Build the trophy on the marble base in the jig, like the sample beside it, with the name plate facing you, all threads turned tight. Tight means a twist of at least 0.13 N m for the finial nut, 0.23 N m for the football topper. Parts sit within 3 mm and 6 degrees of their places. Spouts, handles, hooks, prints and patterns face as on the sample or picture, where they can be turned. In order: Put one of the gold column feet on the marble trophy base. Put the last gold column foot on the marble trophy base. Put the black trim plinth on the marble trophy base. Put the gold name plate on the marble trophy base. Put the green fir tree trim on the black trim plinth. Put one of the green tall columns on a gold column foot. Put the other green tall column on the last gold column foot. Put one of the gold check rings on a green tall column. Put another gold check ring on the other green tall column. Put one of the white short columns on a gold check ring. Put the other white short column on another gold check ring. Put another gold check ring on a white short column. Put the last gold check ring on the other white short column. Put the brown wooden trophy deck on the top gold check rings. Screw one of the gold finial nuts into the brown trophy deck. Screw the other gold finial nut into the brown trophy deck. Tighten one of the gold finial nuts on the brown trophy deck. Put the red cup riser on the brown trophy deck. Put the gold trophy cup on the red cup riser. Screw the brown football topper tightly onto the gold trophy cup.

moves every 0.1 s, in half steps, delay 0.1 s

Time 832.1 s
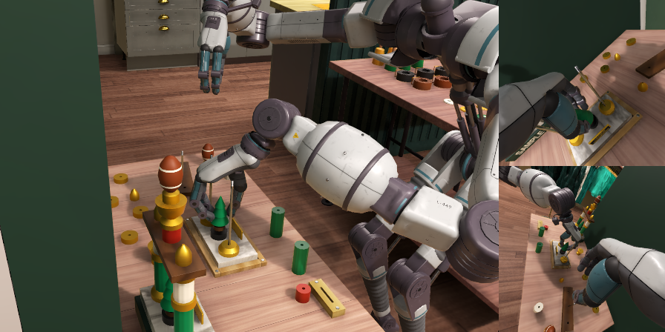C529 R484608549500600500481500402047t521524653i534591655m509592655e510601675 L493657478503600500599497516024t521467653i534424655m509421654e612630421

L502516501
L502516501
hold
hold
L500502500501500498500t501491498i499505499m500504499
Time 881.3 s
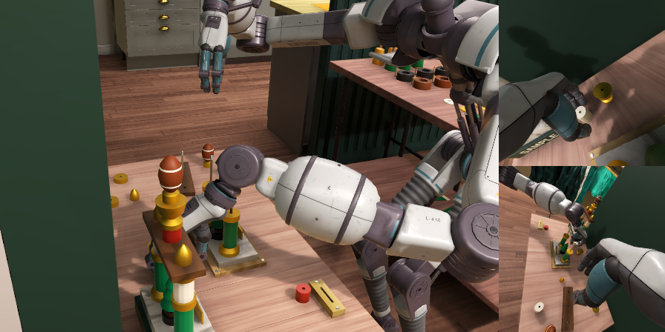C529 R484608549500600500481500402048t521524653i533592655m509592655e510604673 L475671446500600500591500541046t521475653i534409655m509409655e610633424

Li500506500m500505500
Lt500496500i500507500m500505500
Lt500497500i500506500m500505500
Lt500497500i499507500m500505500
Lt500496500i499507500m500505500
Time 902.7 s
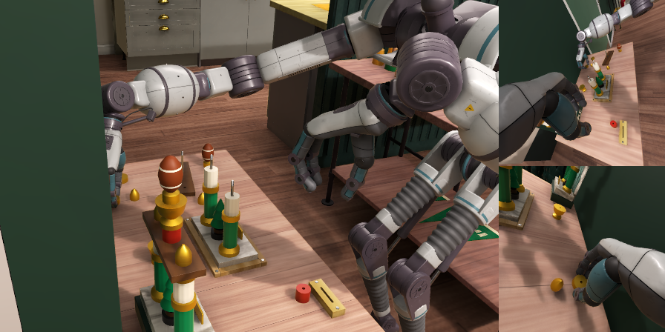C529 R423678517500600498490498401031t522529653i534579654m509580654e502626621 L541607425500600500586500449039t522472653i533413654m509412654e664596401

R501482498
R505458496i499493498
R521442491
R544442482
R566442473
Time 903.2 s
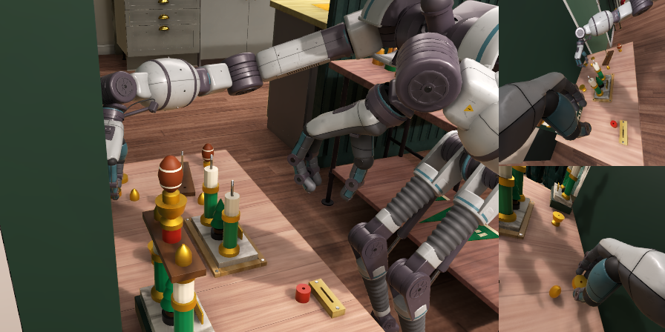C529 R426669515500600498490497401030t521529653i534579654m509580654e502625623 L541607425500600500586500449039t522472653i533413654m509412654e664596401

R577436466
R584434464e498488520
R583434465e495484514
R583432465
R584434464
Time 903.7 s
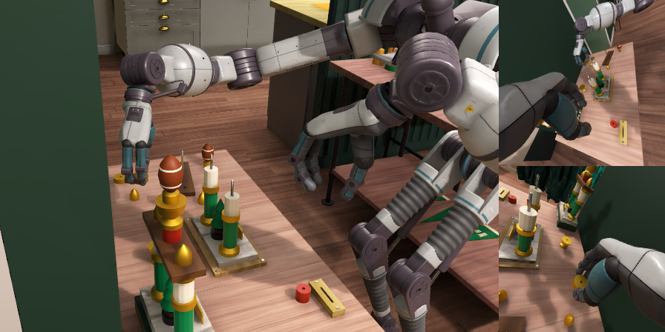C529 R446653507499600497490497401030t521529653i534579654m509580654e501622628 L541607425500600500586500449039t522472653i533413654m509412654e664596401

R582434462
R582432462
R582432462
R582434462
R577438466
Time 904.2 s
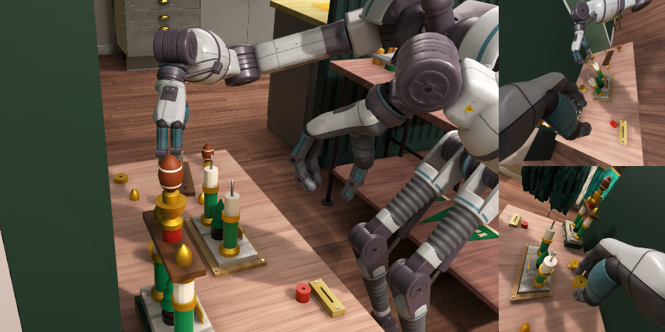C529 R467635497499600497490497401030t521529653i534579654m509580654e500619626 L541607425500600500586500449039t522472653i533413654m509412654e664596401

R571442469e490476476
R556456476
R541468483
R520486492
R507494497
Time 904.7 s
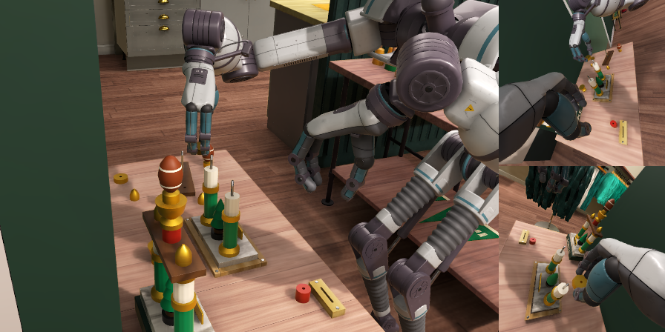C529 R482624490499600497490497401030t521529653i534579654m509580654e498614621 L541607425500600500586500449039t522472653i533413654m509412654e664596401

hold
hold
hold
R514506505
R526510508
R525514510
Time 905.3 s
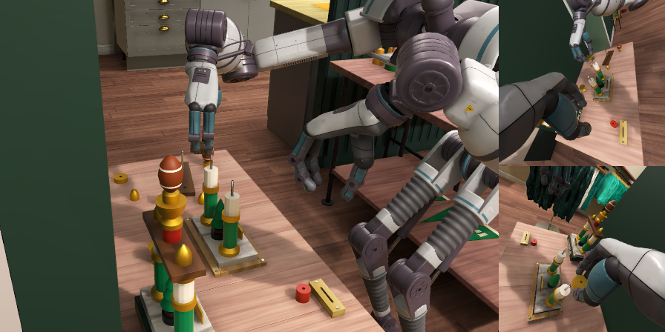C529 R484624491500600497490497401030t521529653i534579654m509580654e498615621 L541607425500600500586500449039t522472653i533413654m509412654e664596401

R515514506
R508516503
R502516501
R500512500
hold
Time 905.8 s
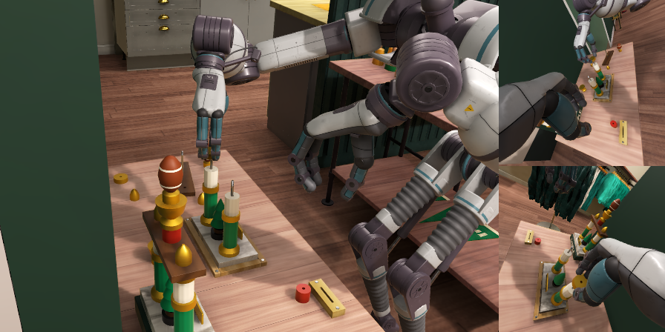C529 R487628492500600497490497401030t521529653i534579654m509580654e499617623 L541607425500600500586500449039t522472653i533413654m509412654e664596401

hold
hold
R500514500
R500528500
R500534500
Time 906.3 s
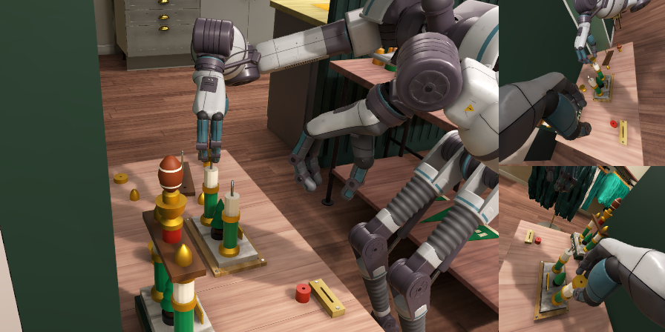C529 R487630492500600497490497401030t521529653i534579654m509580654e499618623 L541607425500600500586500449039t522472653i533413654m509412654e664596401

R500528500
R500522500
R500518500
hold
hold
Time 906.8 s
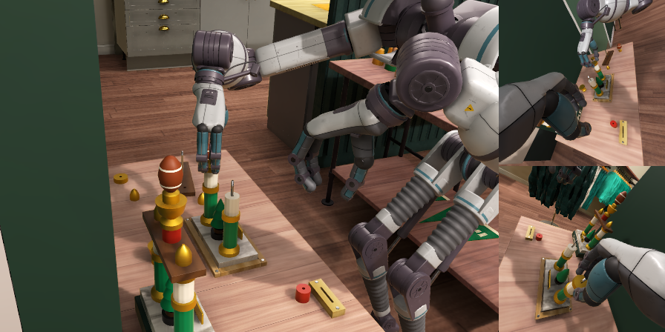C529 R487636492500600497490497401030t521529653i534579654m509580654e501622625 L541607425500600500586500449039t522472653i533413654m509412654e664596401

hold
Rt500511498i499495498m500495498
R500500500t500504500i500498500m500498500
Rt500499500i500501500m500501500
hold
Rt500499500i500501500m500501500
Ri500501500m500501500
R500498500t500497500i500503500m500503500
R500494500t500494500i500509500m500509500
R500476500500504500500t500492500i500513500m500512500
R499456502500508500500m500510500
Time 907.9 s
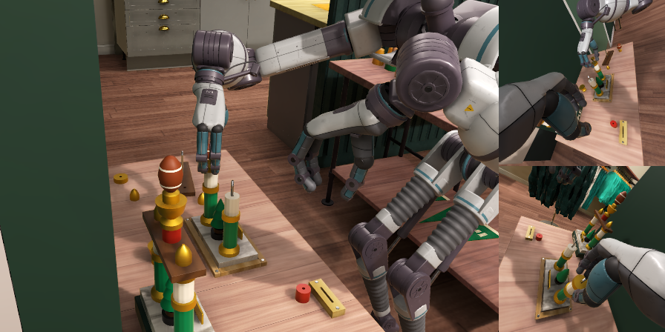C529 R487635492500600497490497401040t521524653i534584654m509585654e501621624 L541607425500600500586500449039t522472653i533413654m509412654e664596401

R495442504500512500500t500498500e487466498
R489446509500516500500t501501500
R471476524500518500500
R454510538501518498500
R436538553501520498500t500501500
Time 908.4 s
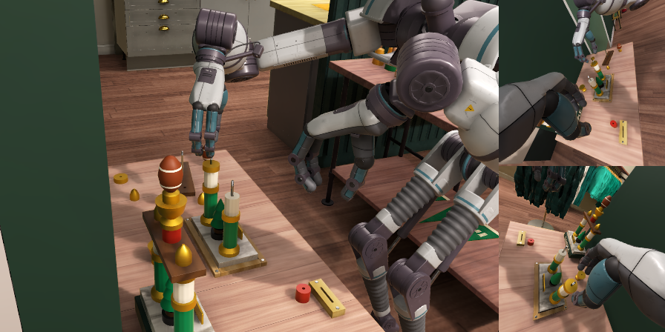C529 R484624494499600497479497402054t521520653i534594655m509595655e498615625 L541607425500600500586500449039t522472653i533413654m509412654e664596401

R426548560500522500500
R422554565502524501500
R422554565502524501500
R424554564500524500500e517510553
R422554565500524500500e516508550
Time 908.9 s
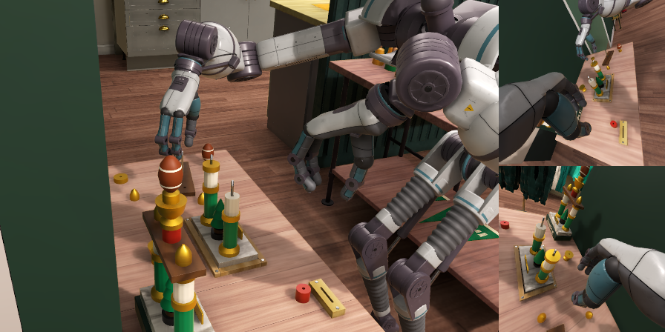C529 R466636509500600498460498408054t522521653i534594655m509595655e502620638 L541607425500600500586500449039t522472653i533413654m509412654e664596401

R421554564500524500500e515508545
R424556564502524501500
R424556564502524501500
R424554564502524501500
R421552564502524501500
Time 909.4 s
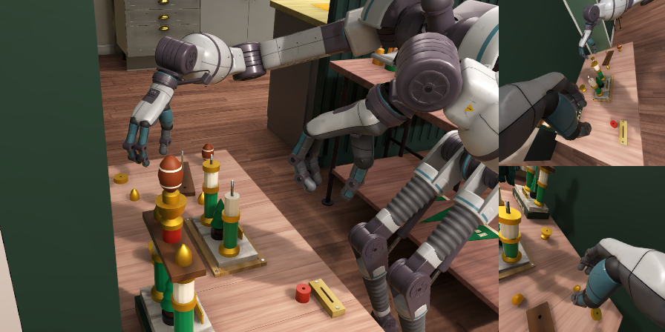C529 R446650526500600499442499419054t522521653i534594655m509595655e506622650 L541607425500600500586500449039t522472653i533413654m509412654e664596401

R422552565500524500500
R426550560500524500500
R434548556502522501500e507504515
R449538542502516501500
R462526530500512503500
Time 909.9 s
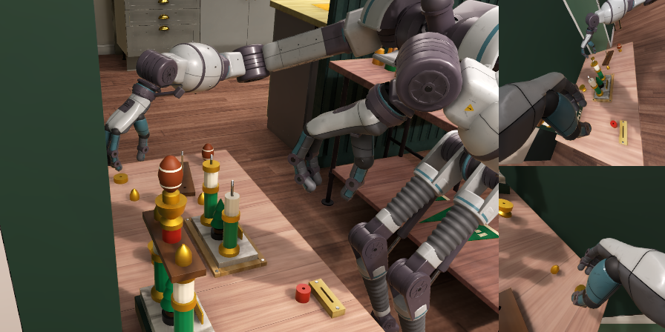C529 R427664542501600500426500433054t522521653i534594655m509595655e509625654 L541607425500600500586500449039t522472653i533413654m509412654e664596401

R481512513
R494504505
hold
hold
hold
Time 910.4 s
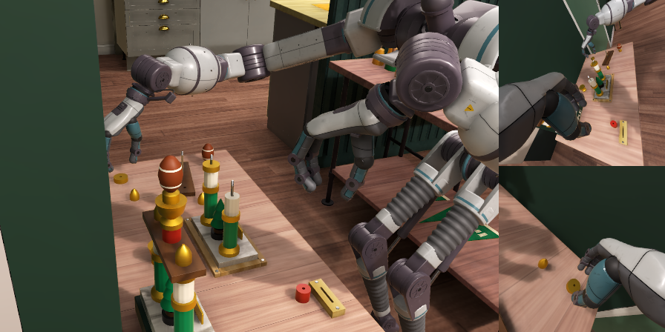C529 R422667546500600500423500437054t522521653i534594655m509595654e509625655 L541607425500600500586500449039t522472653i533413654m509412654e664596401

R502516501499500502500
R503532502498500503500
R502544504
R502542501
R500536500
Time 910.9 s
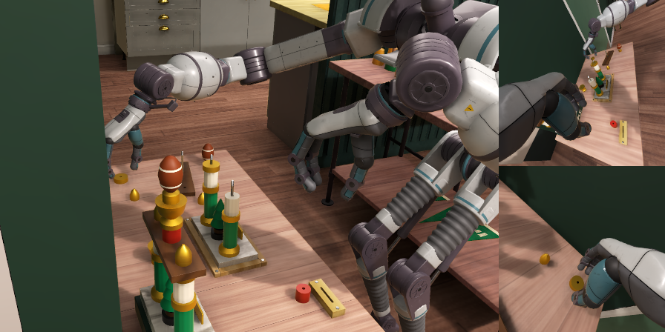C529 R422673547498600499423498437054t522521653i534595655m509595655e511628656 L541607425500600500586500449039t522472653i533413654m509412654e664596401

R500526500
R500512500499500502500
hold
hold
hold
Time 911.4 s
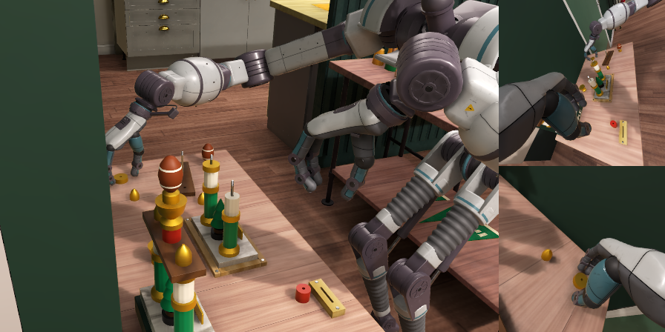C529 R423677547498600498423497437054t521521653i534595655m509595655e512630656 L541607425500600500586500449039t522472653i533413654m509412654e664596401

Rt500502500i500498500m500498500
Rt500505500i500495500m500495500
Rm500495500
Rt500505500i500495500m500495500
Rt500505500i500495500m500495500
Rt500505500i500495500m500495500
Rt500506500i500495500m500495500
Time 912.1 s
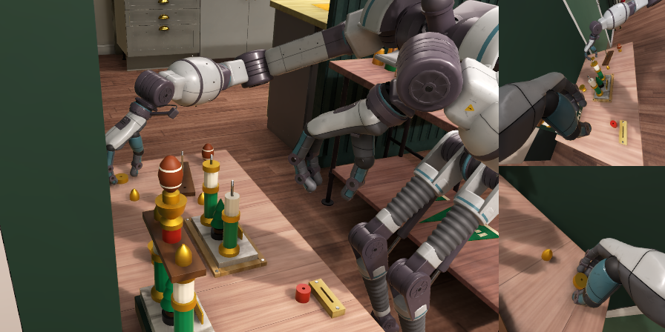C529 R423677547498600499423498437044t521523654i534588655m509588655e512630656 L541607425500600500586500449039t522472653i533413654m509412654e664596401

Rt500506500i500495500m500495500
Rt500507500i500495500m500495500
Rt500507499i500495500m500495500
Rt500503499i500495500m500495500
Rt501506499i499499500m500499500
